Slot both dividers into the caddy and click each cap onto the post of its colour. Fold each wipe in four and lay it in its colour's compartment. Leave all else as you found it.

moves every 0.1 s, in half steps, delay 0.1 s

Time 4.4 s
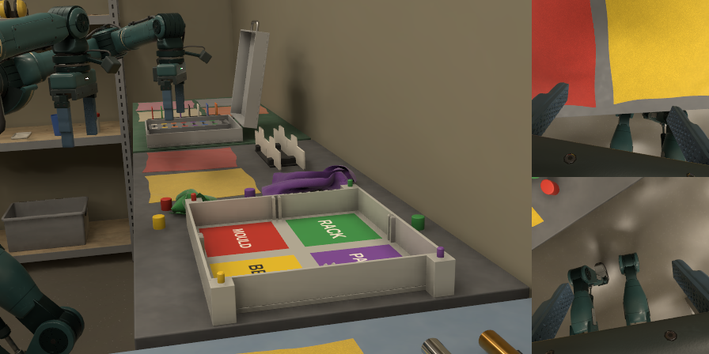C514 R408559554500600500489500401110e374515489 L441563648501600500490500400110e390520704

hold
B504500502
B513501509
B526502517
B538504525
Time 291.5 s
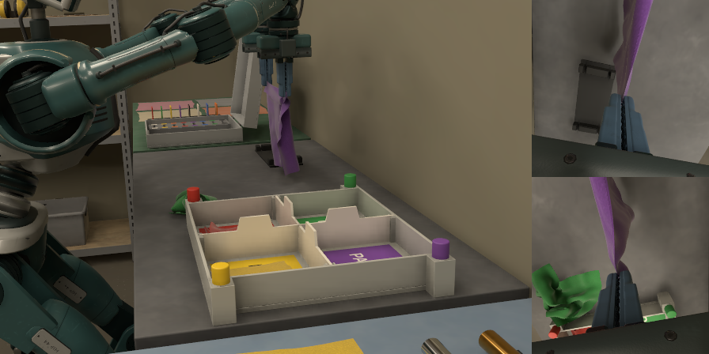C514 R509550603500600500598500519002e474512539 L498548656500600500402500481002e434514691

R476546491 L475546497
R469540491 L466542495
R463538489 L461540493
R462538491e504508472 L461538493e478510525
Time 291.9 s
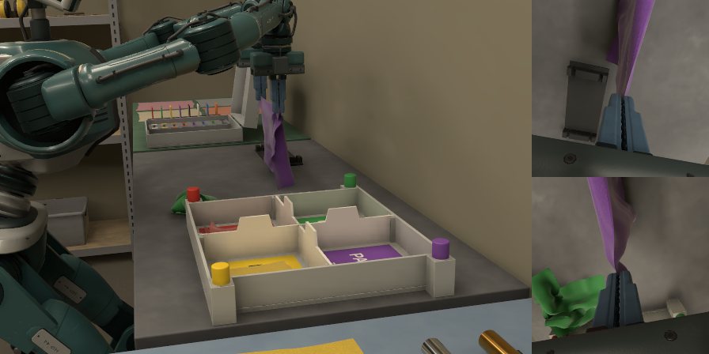C514 R503559602500600501598500519002e476517533 L493557655501600500402501481002e430518697

R461540489 L459538494
R461540489 L458540493
R461540489 L458542493
R461538489 L459540494
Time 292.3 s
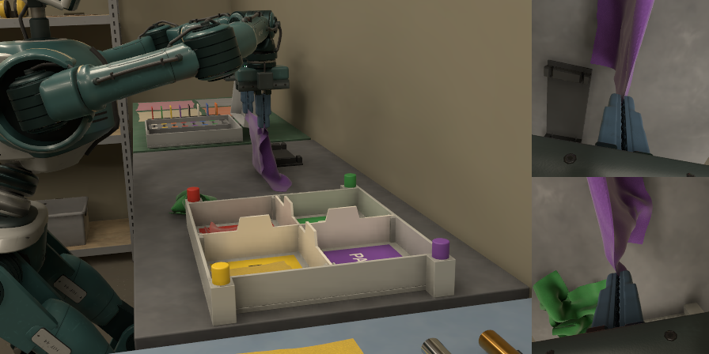C514 R494567601500600501598500519002e477519527 L484565653501600500402501481002e425521701

R462540491 L461538493
R463542489 L461540493
R463542489 L461542493
R462542491 L461542493
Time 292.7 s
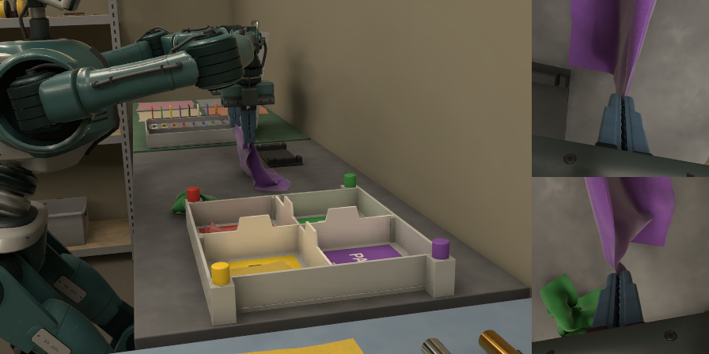C514 R486575599500600501598500519002e477523524 L476573652501600500402501481002e421525705

R462542491 L459542494
R461540489e501512490 L459542494499500503500
R462540491e500508493 L461540493
R463542489 L461540493e485508509
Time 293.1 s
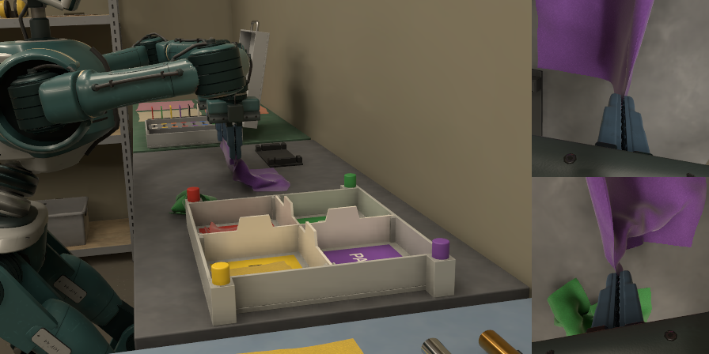C514 R478583597500600501598500519002e478525522 L468582650500600500402500481002e418529708

R463542489 L461542493
R462542491 L461542493
R462542491 L459542494
R462542491 L461540493
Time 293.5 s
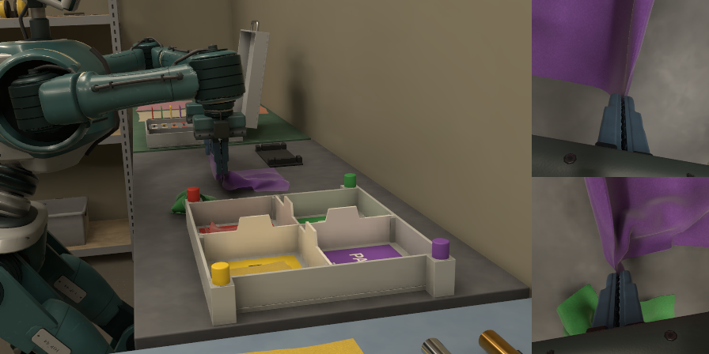C514 R470591596500600501598500519002e478529522 L460590649500600500402500481002e414531710

R462542491 L461540493
R463540489 L461540493
R469532491 L466532495
R474524492 L475522497
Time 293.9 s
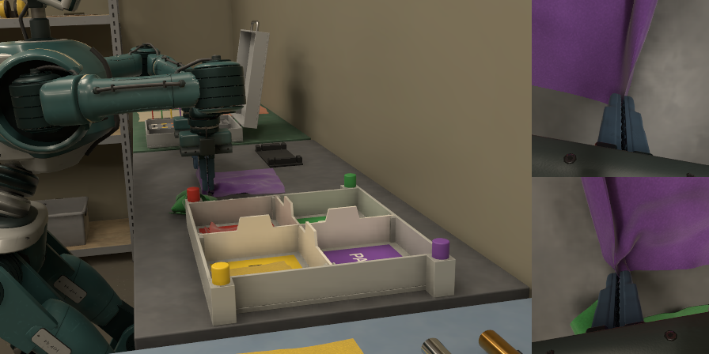C514 R462599594500600501598500519002e478533522 L452598647500600500402500481002e412535711

R485514495 L486512499
L495506499
hold
hold
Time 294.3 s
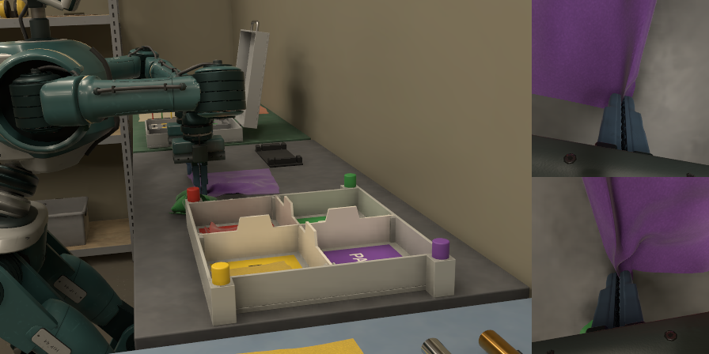C514 R460601594500600501598500519002e478534522 L450600647500600500402500481002e411535711

R492506495498500501510 L493504500500500500510
R487506494498500501523 L486506499500500500523
R484504496 L485504498
R484502496500500500521 L485502495500500500524
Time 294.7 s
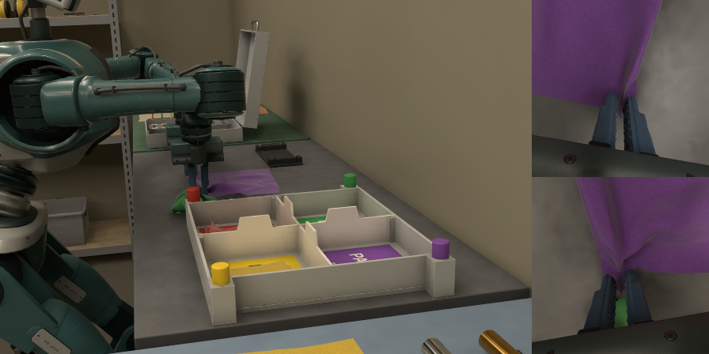C514 R458602593500600500598500519021e478534523 L448601647500600500402500481018e410536712

R484502496 L485500495
R486502497500500500516 L485500498501500502518
R485502498 L485500498
R485502498 L486500497500500500500
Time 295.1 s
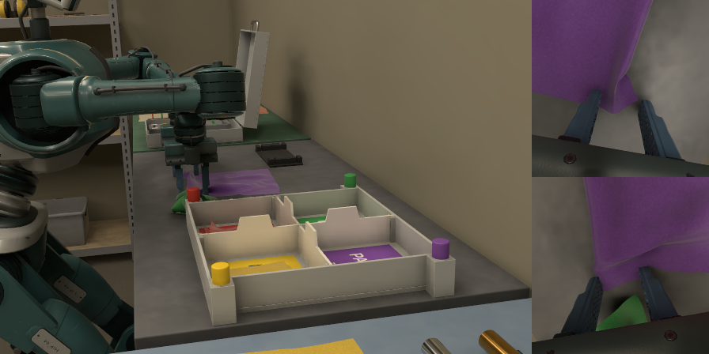C514 R455602593500600500598500519050e478534523 L445601646500600500402500481050e410536712

R486500497 L486500497
R486498497 L487498498
R486492497 L487492498
R487480498 L487480498
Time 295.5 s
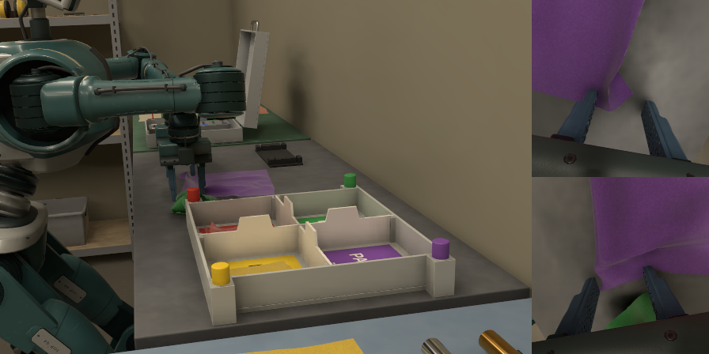C514 R452602592500600500598500519050e478534523 L442600646500600500402500481050e408536713

R492460498e499470498 L492458498
R497446499 L497444499
R500460500 L499462498
L500488500
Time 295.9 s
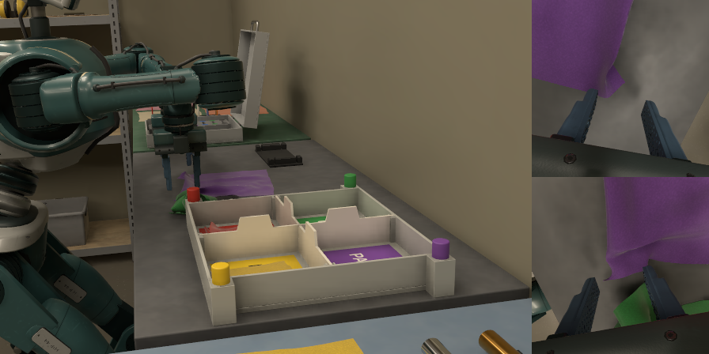C514 R451593592500600500598500519050e478528523 L440591645501600500402501481050e407532713

hold
hold
R512490504 L512492500
R527480510 L529482501
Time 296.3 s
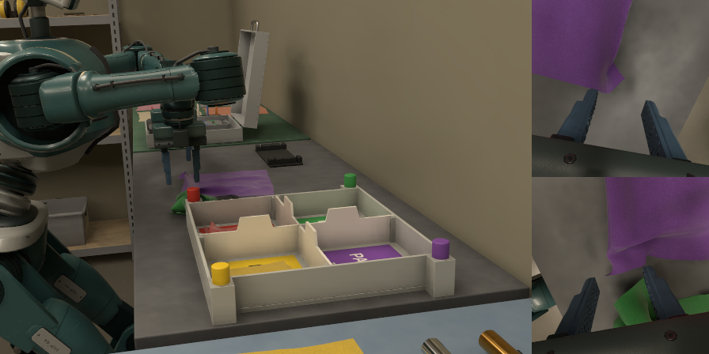C514 R451592592500600500598500519050e478528523 L441591645500600500402500481050e408532713

R542468515 L546470503
R551460518 L555464502e525478487
R556456520 L559460502
R556456520 L560458503
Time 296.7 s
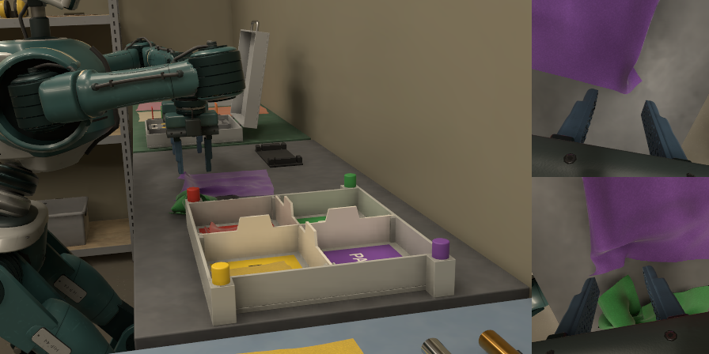C514 R460585595500600500598500519050e478525523 L451584646500600500402500481050e413528710

R558456519 L560458503
R555458518500500500497 L558462503500500500497
R544466515 L549468503502500499497
R532474511e496480509 L534476503
